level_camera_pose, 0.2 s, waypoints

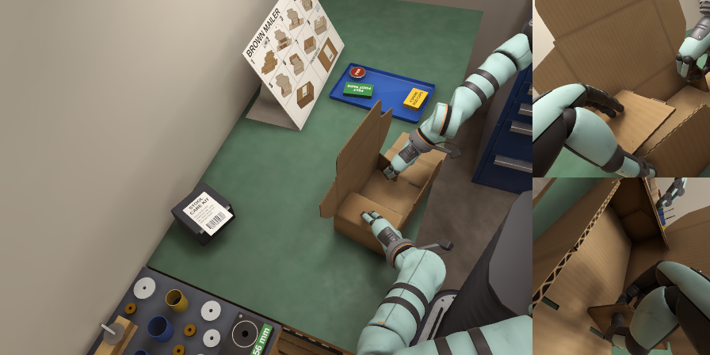R 207 963 675, -26 94 24, -78 -6 -62, 0, tips 12 27 91, 17 39 89, 6 41 54. L 150 913 486, 6 87 49, 63 35 -70, 73, tips 14 3 105, 18 -81 105, 3 -84 105. Base. Camera 996, -11 81 58, 99 13 0
R552741419474594524422494438000t500500500i500500500m500500500 L538728372506587549563535430073t500500500i500500500m500500500 B500500500

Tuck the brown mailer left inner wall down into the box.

R552742419474594523422493438000t505519489i503489491m500498500 L539730373516591538558522422056t499496501m501504501
